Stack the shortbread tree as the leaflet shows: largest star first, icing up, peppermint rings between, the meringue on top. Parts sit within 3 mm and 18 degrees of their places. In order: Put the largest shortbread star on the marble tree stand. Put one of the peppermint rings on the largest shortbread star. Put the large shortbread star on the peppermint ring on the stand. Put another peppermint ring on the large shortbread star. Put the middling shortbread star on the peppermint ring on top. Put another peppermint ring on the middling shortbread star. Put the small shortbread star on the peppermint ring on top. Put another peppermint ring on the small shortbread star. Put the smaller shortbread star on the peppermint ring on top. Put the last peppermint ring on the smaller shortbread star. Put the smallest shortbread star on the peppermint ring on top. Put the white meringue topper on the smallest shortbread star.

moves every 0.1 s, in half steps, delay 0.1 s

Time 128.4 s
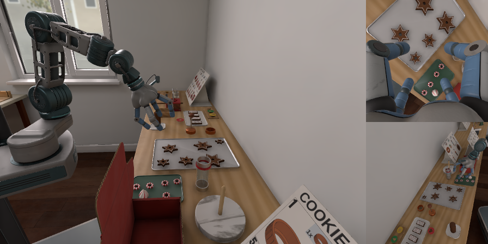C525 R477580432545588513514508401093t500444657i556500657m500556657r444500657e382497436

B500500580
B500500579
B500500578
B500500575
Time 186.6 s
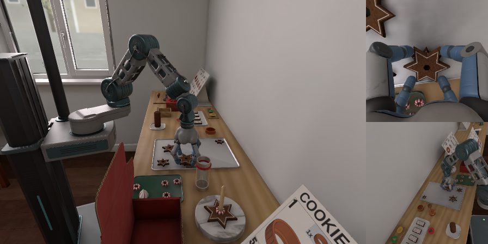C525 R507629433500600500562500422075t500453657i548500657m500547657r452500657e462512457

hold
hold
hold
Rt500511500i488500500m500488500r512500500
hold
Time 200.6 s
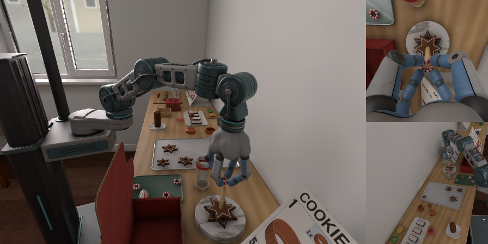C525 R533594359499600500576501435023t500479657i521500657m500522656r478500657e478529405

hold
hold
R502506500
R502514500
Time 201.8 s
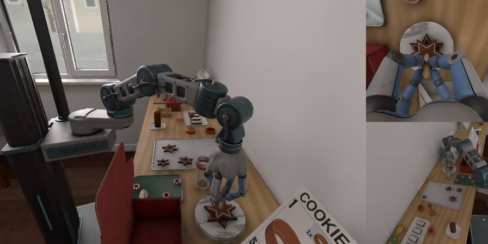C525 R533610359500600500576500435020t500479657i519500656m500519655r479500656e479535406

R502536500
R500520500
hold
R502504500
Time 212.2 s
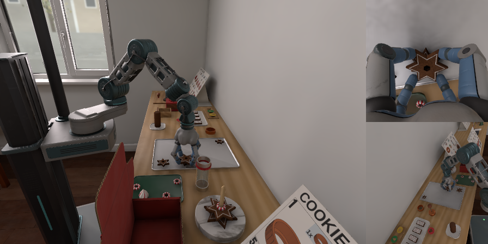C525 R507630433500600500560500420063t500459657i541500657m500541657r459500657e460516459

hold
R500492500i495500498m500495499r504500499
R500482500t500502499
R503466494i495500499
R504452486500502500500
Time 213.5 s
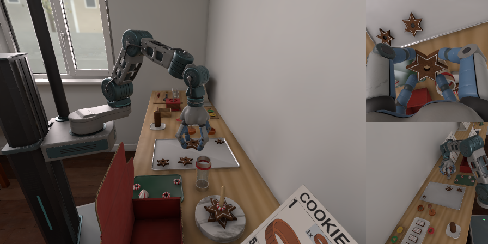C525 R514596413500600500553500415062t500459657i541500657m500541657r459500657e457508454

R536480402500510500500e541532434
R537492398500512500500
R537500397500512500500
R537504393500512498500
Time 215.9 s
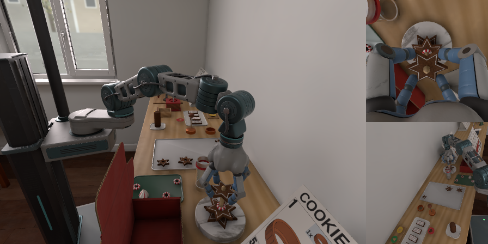C525 R533606359500600500533500406062t500459657i541500657m500540657r458500657e479535407

R502558500e506524499
R502544500e504520501
R500528500
R502516500
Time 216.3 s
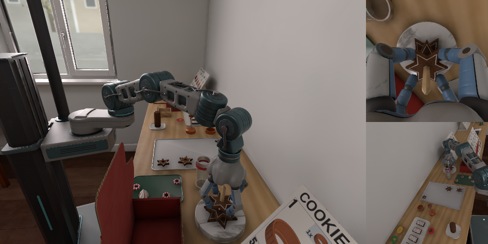C525 R533617359500600500534500406062t500459657i541500657m500540657r458500657e480540407

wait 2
Ri497499499m500497499
Rt500501500i499500500m500499500r501500500
Rt500499500i501500500m500501500r499500500
Rt500497500i503500500m500503500r497500500
Rt500497500i503500500m500503500r497500500
R500500500t500498500
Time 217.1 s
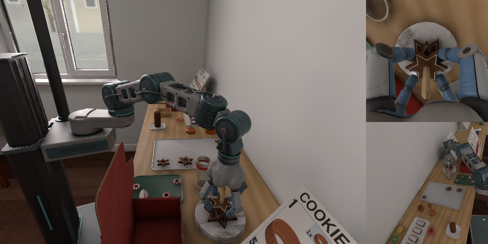C525 R533618359500600500534500406066t500457657i542500657m500542657r457500657e481541407

Rr499500500
Ri501500500
hold
hold
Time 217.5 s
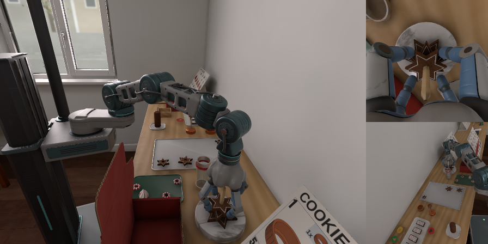C525 R533618359500600500534500406070t500455657i544500657m500544657r455500657e481541407

R500488500
R500474500t500505500i495500500m500495500r505500500
R500450500t500511500i489500500m500489500r511500500
R498428500i489500500m500489500r511500500
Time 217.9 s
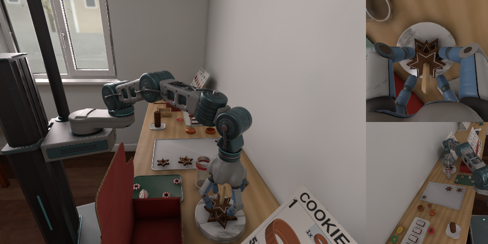C525 R533614359500600500534500406064t500458657i542500657m500541657r457500657e480539407

R493414503500498498500t500510500i488500500m500489500r511500500
R489414506499496496500t500501500i498500499m500498499r502500499
R473432516495492493500t500504499i493500498m500493498r507500498
R455458525490486488500t500503500i497500500m500497500r504500500
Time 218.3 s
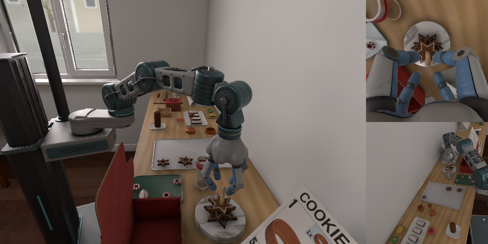C525 R532597360502600498536498407045t500467657i531500657m500531657r467500657e478532409

R437482537484482485500t500503501r503500501
R424500543480478485500t500502501r502500501e421442603
R418510546476478486500t500501500i498500500m500498500r502500500e416450606
R415512547474478488500t500505498i492500497m500492497r508500497
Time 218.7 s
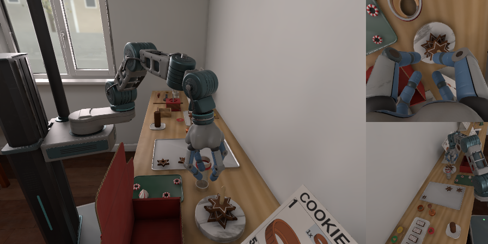C525 R519594367514598488547482414038t500471657i528500657m500528657r472500657e465518426

R416516545473478490500t500501500i498500500m500498500r502500500
R418526544471480493500t500503499i496500498m500496498r505500498
R422542542472482498500t500498501i504500502m500504502r496500502
R426556543473482502500t500499501
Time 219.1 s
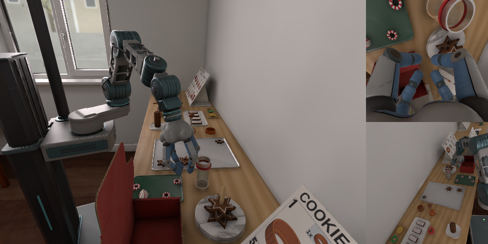C525 R502599377525592471558462428031t500474656i524500656m500524656r476500656e447509445

R433568538479484507500
R440572533484486510500
R454568523496488514500
R468556513505492517500
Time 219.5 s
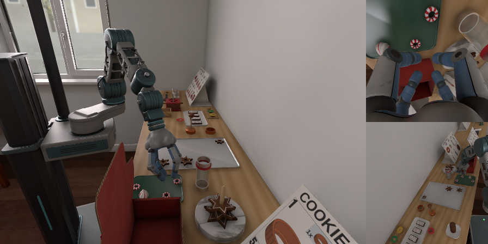C525 R488613384525589462568456441036t500472657i527500657m500527657r472500658e439508453

R486542500517494519500
R500528488525498518500
R507522481531500519500
R511520480533500520500
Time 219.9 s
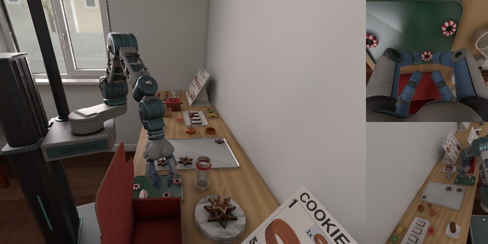C525 R486621384514596475574473439036t500472657i527500658m500527658r472500658e443511447

R511516482532500517500
R511514482528500515500
R508510487520500511500
R503508492513500508500
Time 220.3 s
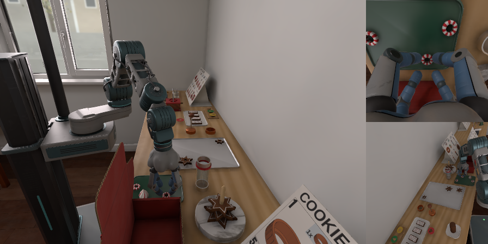C525 R488624381502600496576496435036t500472657i527500658m500527658r472500658e452517434

hold
hold
hold
R502504498t500503499i496500499m500496499r504500499
R502512498t500504499i494500498m500494498r506500498
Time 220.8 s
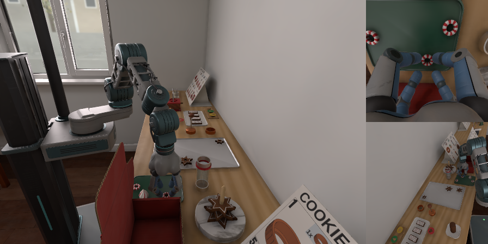C525 R488625380500600500576500435036t500472657i527500658m500527658r472500658e455519430

R502518500t500501500i499500500m500499500r501500500
R500522502i502500501m500502501
R500522502e503516496
R500520500e500518498
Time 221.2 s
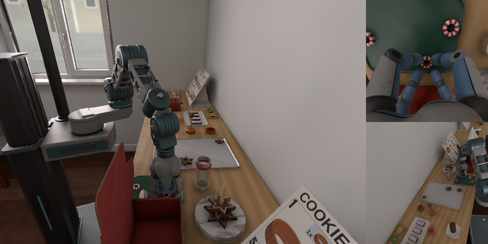C525 R488629380500600500576500435031t500474657i525500657m500525657r475500657e455521429

R500514500e500510500
R500508500
hold
hold
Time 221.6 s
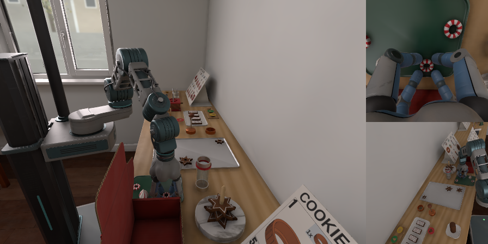C525 R488631380500600500576500435033t500474657i526500657m500526657r474500657e456523429

Rt500504500i495500500m500495500r505500500
hold
Rt500501500i499500500m500499500r501500500
Rt500503499i494500498m500494498r505500498
Rt500503499r505500498
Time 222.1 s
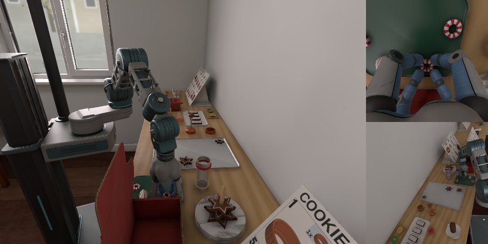C525 R488631380500600500576500435025t500477657i522500657m500522657r478500657e456523429

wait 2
R500496500
R500486500
R507468497
R515450492
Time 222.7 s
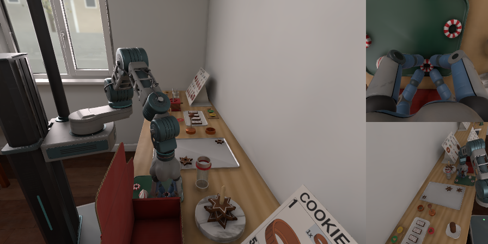C525 R488630380500600500576500435023t500478657i521500657m500521657r479500657e455523429

R531434485
R546426477
R561422471
R570424469
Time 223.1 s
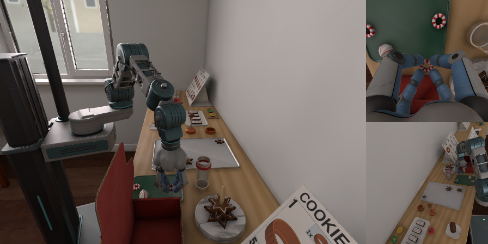C525 R494617377500600500576500435023t500478657i521500657m500521657r479500657e457519430

R577430464
R583436461
R588446457
R592454456
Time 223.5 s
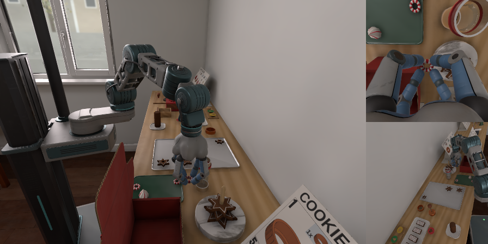C525 R510602370500600500576500435023t500478657i521500657m500521657r479500657e465521424

R588466457
R579476462
R559488471
R537496482
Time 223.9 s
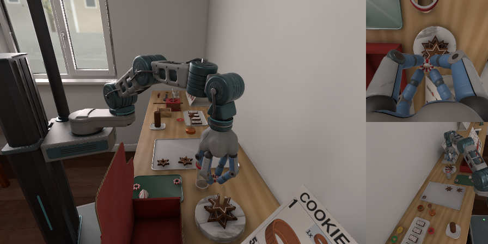C525 R528594361499600500576501435023t500478657i521500657m500521657r479500657e476528411

R518500491
R507500497
hold
hold
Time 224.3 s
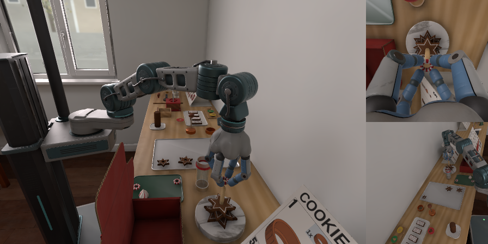C525 R533593359500600500576500435023t500478657i521500657m500521657r479500657e479532407

hold
R500506500
R500514500
R502522500
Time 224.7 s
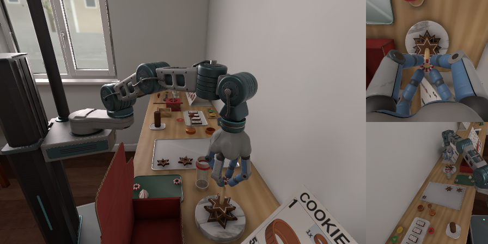C525 R533594359500600500576500435023t500478657i521500657m500521657r479500657e479532407

R502526500
R500532500
R500538502
R500548500
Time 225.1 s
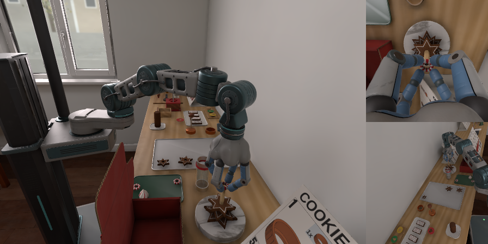C525 R533599359500600500576500435023t500478657i521500657m500521657r479500657e479534407

R500556500
R500554500
R500544500
R500528500
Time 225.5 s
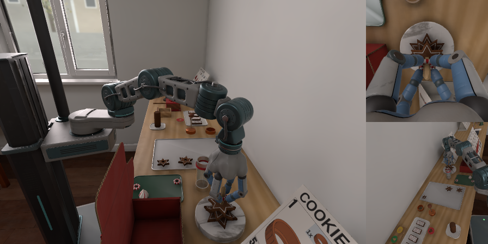C525 R533610359500600500576500435023t500478657i521500657m500521657r479500657e480537407

R500516500
hold
hold
hold
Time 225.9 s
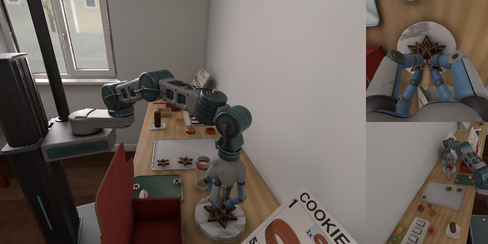C525 R533614359500600500576500435023t500478657i521500657m500521657r479500657e480539407

R500500500t500501499i498500499m500498499r502500499
Rt500499500i501500500m500499500r501500500
Rt500498500i502500500m500502500r498500500
Rt500497500i503500500m500503500r496500500
Rm500503500r497500500
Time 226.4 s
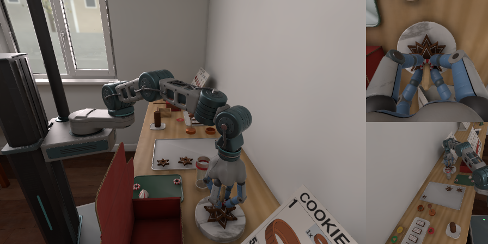C525 R533614359500600500576500435025t500477657i523500657m500522657r478500657e480539407

Rt500498500i503500500m500503500
Rm500503500r498500500
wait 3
R500488500t500487500i513500500m500513500r487500500
R500472500t500481500i519500500m500518500r482500500
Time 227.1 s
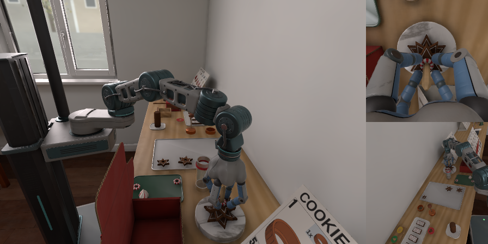C525 R533614359500600500576500435033t500474657i526500657m500526657r474500657e480539407

R500448500i516500500
R498428502t500492500r491500500
R494418513499498496500
R485422528495496491500
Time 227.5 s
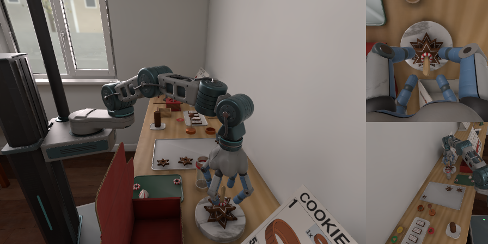C525 R533604359500600500576500435068t500456657i543500657m500543657r457500657e479535407

R475440553492494485500
R466460576489492480500e434430607
R457478592486492475500
R451486602484490471500
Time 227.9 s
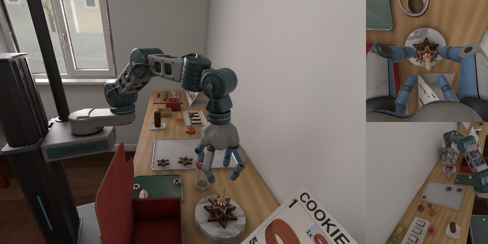C525 R529592369511599494578488439070t500455657i544500657m500544657r456500657e470521422

R447496601486490471500
R447504601488490472500
R452518600490490474500
R454530598493490479500
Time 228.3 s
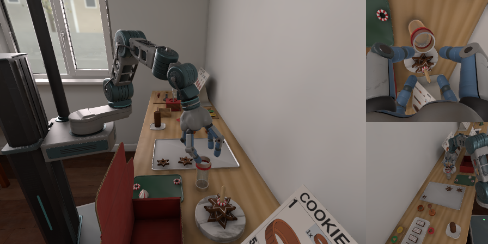C525 R520591390533593485577465447070t500455657i544500657m500544657r456500657e450508447

R455542592496490485500
R457550588500490490500
R460558585503490496500
R463564581504490501500
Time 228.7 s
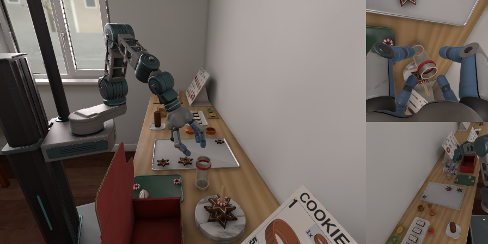C525 R511598409546588485575453455070t500455657i544500657m500544657r456500657e436503460

R465566579506490503500
R465564577506490503500e488512510
R473558565505492509500
R484548550506494515500
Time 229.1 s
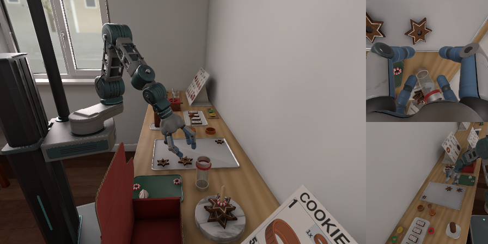C525 R504612427546588491579454459070t500455657i544500657m500544657r456500657e433503464

R502538529506496525500
R512528512505498531500
R520520503505500535500
R523518498506500537500
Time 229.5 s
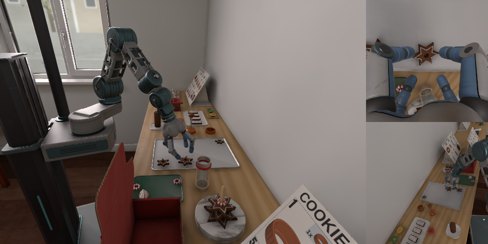C525 R502620434532595495586469460070t500455657i544500657m500544657r456500657e440507464

R523516496504500537500
R521516497503500531500
R514512500502500523500
R508508499502500514500
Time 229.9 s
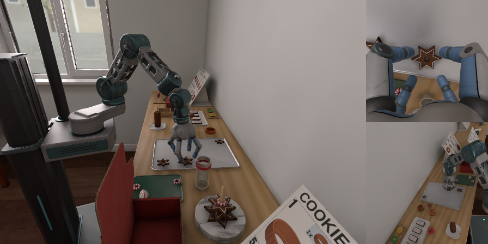C525 R506624434507600499591493459070t500455657i544500657m500544657r456500657e453512461

R504502499501500508500
hold
hold
hold
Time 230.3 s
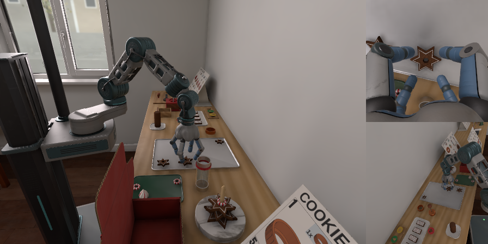C525 R507625434500600500591500459070t500455657i544500657m500544657r456500657e458514460

R498506500
R496512499
R496518499
R496522501
